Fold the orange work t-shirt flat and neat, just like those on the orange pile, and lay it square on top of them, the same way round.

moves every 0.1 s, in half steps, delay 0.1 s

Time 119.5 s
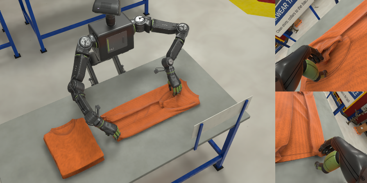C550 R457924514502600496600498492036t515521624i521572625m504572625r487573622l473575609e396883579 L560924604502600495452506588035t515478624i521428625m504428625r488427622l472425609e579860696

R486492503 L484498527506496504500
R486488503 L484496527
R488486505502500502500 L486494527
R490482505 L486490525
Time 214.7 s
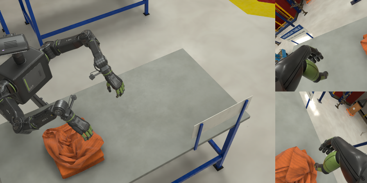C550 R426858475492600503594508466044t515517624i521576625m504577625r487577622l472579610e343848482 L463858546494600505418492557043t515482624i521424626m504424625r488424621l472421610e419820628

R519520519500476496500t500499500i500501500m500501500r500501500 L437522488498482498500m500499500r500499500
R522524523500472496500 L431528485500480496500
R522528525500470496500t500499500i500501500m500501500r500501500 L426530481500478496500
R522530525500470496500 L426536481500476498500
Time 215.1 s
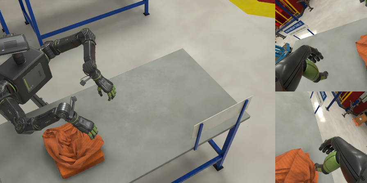C550 R431863479494600501599506485046t515516624i521577625m504578625r487578622l472580610e345851483 L449863542496600503411495545044t515482624i521424626m504423625r488423621l472421610e417817629

R524532522500468496500t500498500i500501500m500501500r500501500l500501500 L428538479500476498500t500501500i500499500l500499500
R524536522500468496500r500501500 L432538479500476498500
R522536523500470496500i500501500m500501500r500501500l500501500 L436540478498478498500
R522536523500470496500i500501500r500501500 L438544478498478496500
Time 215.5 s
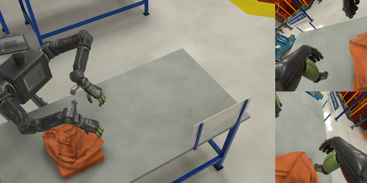C550 R438872484496600500599504512049t515515624i521578625m504579625r487579622l472581610e349856486 L432873536497600501404497526045t515483624i521423626m504423625r488423621l472421610e414814619

R522538523500470496500i500501500m500501500r500501500l500501500 L440546476500476496500m500499500r500499500
R520538523500472496500i500501500 L448544478500478498500e480504439
R515536519502474496500t500499500i500501500m500501500r500501500l500501500 L454542479498482498500
R513528517500478496500 L463536483498484498500
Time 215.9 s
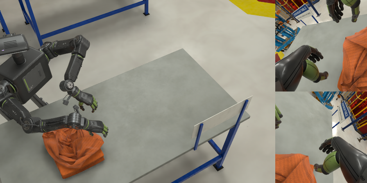C550 R442880488499600500595501531050t515515624i521579625m504580625r487580622l472582610e352858489 L422882531499600501401499512045t515483624i521423626m504422625r488422621l472421610e411815609

R509522513500484498500t500498500i500501500m500501500r500501500l500501500 L473528488500488498500t500501500i500499500l500499500
R505512512500490498500r500501500 L483516493500492500500
R503506508500494500500 L490510495500494500500
R500502504500496500500 L494504498
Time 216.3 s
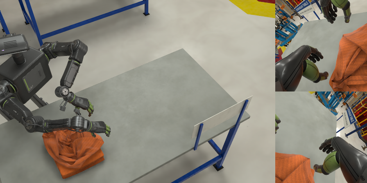C550 R444884491500600500591500542053t514513624i521580625m504581625r487581622l472583610e354860492 L417888528500600500400500503046t515484624i521422626m504422625r488422621l472420610e408817601

hold
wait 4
R498498504
L500496504
hold
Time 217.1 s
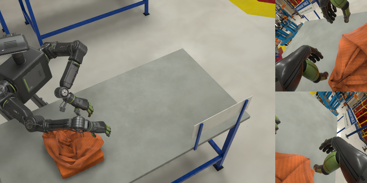C550 R444885491500600500590500543053t514513624i521580625m504581625r487581622l472583610e354860493 L417889528500600500400500502047t515484624i521422626m504422625r488422621l472420610e408817600

hold
hold
R498498504498500500500i500501500m500501500r500501500l500501500 L496498502
R500502506496502502500t501499500 L496498504500502500500
R501508508494504504500i500501500m500501500 L494498504500504500500
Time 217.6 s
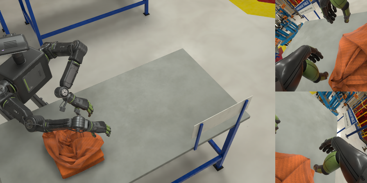C550 R444885491499600499591501542054t515512624i521581625m504581625r487582622l472584610e354860493 L416889528500600500400500503047t515484624i521422626m504422625r488422621l472420610e408817600

R503512510492504507500t500499500i500502500m500501500r500501500l501501500 L494496504498504500500
R505520514489504511500t500499500 L490494507498506500500
R505524516487506513500t500499500m500501500r500502500l500501500 L489494509500508500500
R505530516483508515500t500499500m500501500 L487494509500510500500
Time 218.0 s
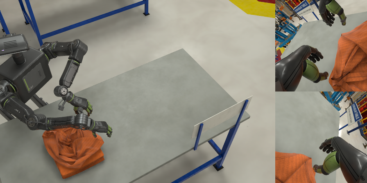C550 R445890493492599492592511539056t515511624i521583625m504582625r487583622l473585610e357859497 L415888529500600500400500508047t515484624i521422626m504422625r488422621l472420610e408816602

R507536514481508515500t500498500i500501500m500502500l500501500 L487494509500510500500
R505538514481508515500 L487494509500510500500
R503538514481508515500r500501500l500501500 L485494509500510500500
R499536510481508517500 L485494509500510500500
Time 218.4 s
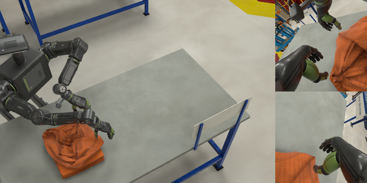C550 R446897495480596480592525531059t515510624i521583625m504584625r487584622l472586610e361858502 L412887531500600500401500515047t515484624i521422626m504422625r488422621l472420610e409815604

R497534508481508517500t500499500i500501500m500501500r500501500l500501500 L485494509500510500500
R494532506481508515500 L484494507500510500500
R492528505483508513500t500499500i500502500m500501500r500501500l500501500 L484494507500510500500
R488522499489506509500 L484494507500510500500
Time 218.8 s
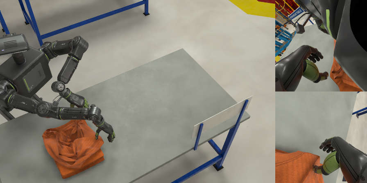C550 R446905495467589469589541521060t515509624i521584625m504585625r487585622l472587610e366856514 L409886532500600500403500522047t515484624i521422626m504422625r488422621l472420610e409814606

R484516495494502504500t500499500m500501500r500502500l500501500e488512477 L485494509500510500500
R477514492t500499500 L486494507500510500500
R473510492500500500500t500498500i500501500m500501500 L486494505500508500500
R477504494t500499500m500501500 L488494505500506500500
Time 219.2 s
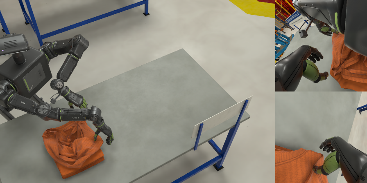C550 R442909494463587466588544517063t515508624i521586625m504586625r487587622l472589609e364859508 L406885534500600500405500530047t515484624i521422626m504422625r488422621l472420610e410813609

R482500495t500498500m500501500r500501500l500501500 L490496505500506500500
R486498499m500501500 L492496505
R490498499 L496496502500502500500
L498498502
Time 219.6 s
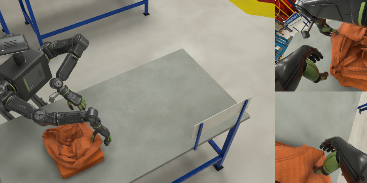C550 R439910493464587466588544518064t515507624i521586625m504587625r487587622l472589609e361861503 L405885534500600500406500533047t515484624i521422626m504422625r488422621l472420610e410812610

R496498500
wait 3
R496498500t500501500i500499500r500495500l500497500
Rt500506500i499497500m500498500r500493500l500494500
R496498500t500505500i500495500m500495500r500496500l500499499
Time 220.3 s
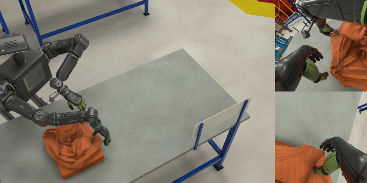C550 R439910492463587466588544517063t515508624i521586625m504587625r487585622l472585610e361861503 L405885534500600500406500533047t515484624i521422626m504422625r488422621l472420610e410813610

R494496500t500506500m500498500r500497500l500497499
Rt501513499i500492500m500496500r500496500l500497499
R496498500t500504500i500495500m500495500r500495500l500496500
R496498500t500501500i500496500l500497500
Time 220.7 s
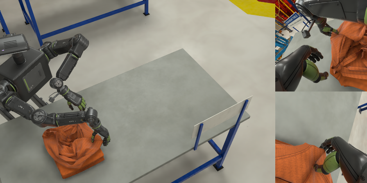C550 R438909492463587466588544517051t515516624i521580625m504583625r487580622l472582609e361861502 L405885534500600500406500533047t515484624i521422626m504422625r488422621l472420610e410813610

R496498500t500501500i500496500m500495500r500496500l500496500
R496498500m500495500
R496498500t500503500i500495500m500495500r500495500l500496500
R494498500t500503500m500495500l500496500
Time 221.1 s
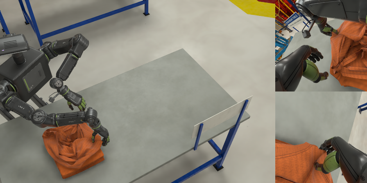C550 R438910492463587466588544518041t515519624i521574625m504576625r487575622l472577609e360861502 L405885534500600500406500533047t515484624i521422626m504422625r488422621l472420610e410813610

Rt500503500i500495500m500495500r500495500l500495500
R496498498t500504500m500495500
R496498498i500495500m500495500r500495500l500495500
Rt500504500m500495500
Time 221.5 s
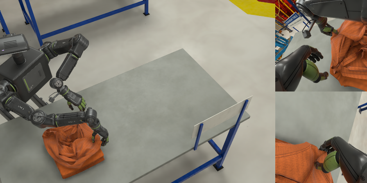C550 R438910492463587466588544518032t515522624i521569625m504570625r487570622l472572609e360861501 L405885534500600500406500533047t515484624i521422626m504422625r488422621l472420610e410813610

R494498500t500504500i500495500m500495500r500495500l500495500
Rt500504500i500496500m500496500
Rt500504500
Rt500504500
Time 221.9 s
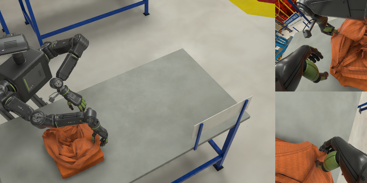C550 R437910491463587466588544517022t515527624i521564626m504563625r487564622l472566609e359861500 L405885534500600500406500533047t515484624i521422626m504422625r488422621l472420610e410813610

Rt500505500i500494500m500495500r500495500l500495500
Rt500505500
Rt500505500m500496500r500496500l500496500
Rt500505500
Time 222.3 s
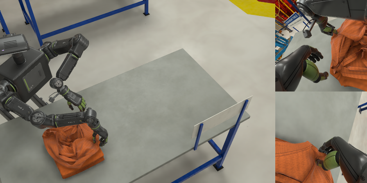C550 R437910491463587466588544518013t515531624i521560626m504559625r487560622l472562609e359861500 L405885534500600500406500533047t515484624i521422626m504422625r488422621l472420610e410813610

Rt501509497i499493498m500497499r500493500l500493500
Rt502518494i499488496m500494498r500492500l501492500
Rt502519492i499487495m500493497
Rt502516494
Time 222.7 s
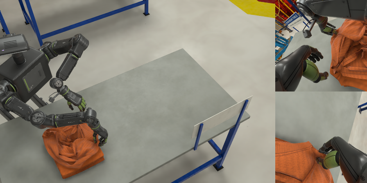C550 R437910491463587466588544518003t515538623i521556625m504556625r487552622l472554609e359861500 L405885534500600500406500533047t515484624i521422626m504422625r488422621l472420610e410813610

Rt502519492i499487495m501495498l500499500
Rt502520492
Rt502521491i500486495m501494498r500499500l500499500
Rt503522490i500485494
Rm500493497r500498500
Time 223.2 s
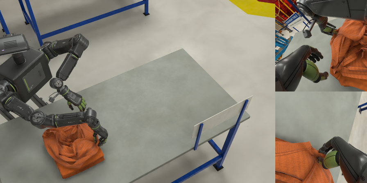C550 R437910491463587466588544518002t516538623i522555626m504555625r487550622l473552609e359861500 L405885534500600500406500533047t515484624i521422626m504422625r488422621l472420610e410813610

Rt502523490i498485494l500499500
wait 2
R498492500500500498500i498484494
R498486500500500496500
R500478500502500494500t502524490m501493497l500499500
R502468502503500490500t503524490r500499500
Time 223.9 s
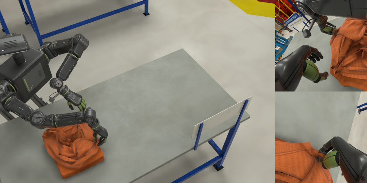C550 R437908491465587466589542518002t515538623i519555626m504554625r487549622l472551609e358861499 L405885534500600500406500533047t515484624i521422626m504422625r488422621l472420610e410813610

R504454502503500486500m500493497
R506444502505498482500
R508436501507498479500
R512428503506500477500i501484493
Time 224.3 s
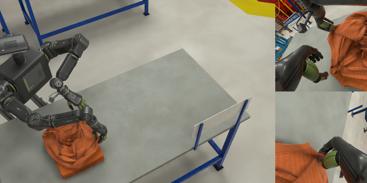C550 R439900491474591468592533519002t515538624i519555626m504554625r487548622l472550609e356859495 L405885534500600500406500533047t515484624i521422626m504422625r488422621l472420610e410813610

R516426505506500475500e491474485
R516426505506498475500r501499500 L498498502
R517426507506498475500
R520426505506500475500
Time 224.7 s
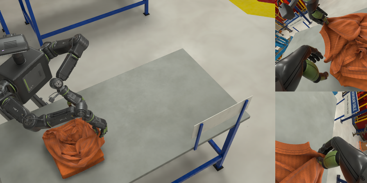C550 R444882492494596474597512522002t516538624i522555626m503555625r487548622l472550609e352854490 L404885534500600500406500533047t515484624i521422626m504422625r488422621l472420610e410813610

R523428506506500475500
R525426508506498475500t502524490
R525426508504498476500
R525428508504498476500
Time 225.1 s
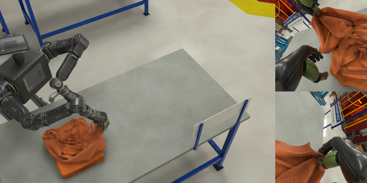C550 R450867493512597478597493523002t516538624i522555626m503555625r488548622l472550609e352849491 L404885534500600500406500533047t515484624i521422626m504422625r488422621l472420610e410813610

R525434508506498477500
R525442506505500482500m501492496
R519454507503500486500
R515464507503498488500
